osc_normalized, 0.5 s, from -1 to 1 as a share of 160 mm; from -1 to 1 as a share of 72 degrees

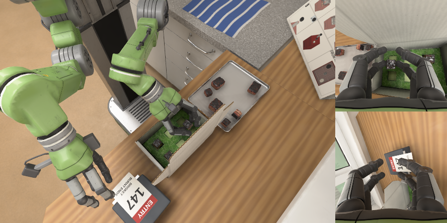R 520 -396 187, 59 -16 -79, -76 21 -61, 32, tips 18 -24 146, 18 24 147, -18 24 147, -18 -24 147. L 534 -113 93, 69 22 -69, 2 -96 -28, 19, tips 18 17 146, 18 -17 146, -18 -19 147, -18 19 147. Base. Camera 653 -288 652, -33 26 -91, 69 72 -4

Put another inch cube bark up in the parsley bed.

[0.001, 0.004, 0.001, 0.000, 0.000, 0.000, 0.49, 0.000, 0.000, 0.000, 0.000, 0.000, 0.000, 0.000, 0.000, 0.000, 0.000, 0.000, 0.000, 0.030, 0.007, -0.071, 0.001, 0.001, -0.003, 0.70, 0.000, 0.000, 0.000, 0.000, 0.000, 0.000, 0.000, 0.008, -0.001, 0.000, -0.008, -0.001, 0.000, 0.000, 0.000]
